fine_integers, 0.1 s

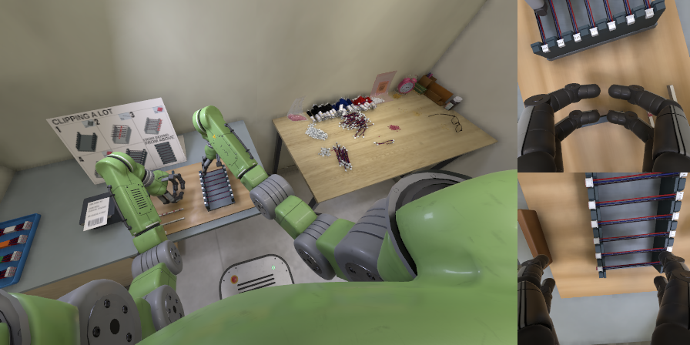R 551 29 89, 0 1 -100, 0 100 1, 126, tips 18 -78 144, 18 78 144, -18 79 144, -18 -78 144. L 491 221 54, 3 -39 -92, -97 21 -12, 8, tips 18 12 131, 18 -12 131, -18 -12 131, -18 12 131. Base. Camera 101 -16 714, 51 -14 -85, -25 -97 0
55122,2946,8881,49,-31372,-147,12610,1805,-7814,14421,1842,7848,14435,-1842,7854,14385,-1842,-7811,14425,49051,22090,5428,17769,-22669,4858,837,1844,1241,13063,1842,-1196,13055,-1842,-1222,13063,-1842,1192,13054,0,0,0

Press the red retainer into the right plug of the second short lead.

54965,7084,8060,-18,-31451,-28,12588,1799,-7828,14413,1842,7938,14400,-1842,7812,14452,-1842,-7817,14419,48890,22552,5209,19067,-20733,5094,862,1844,1159,13049,1842,-1166,13022,-1842,-1197,13036,-1842,1240,13072,-7,2,1
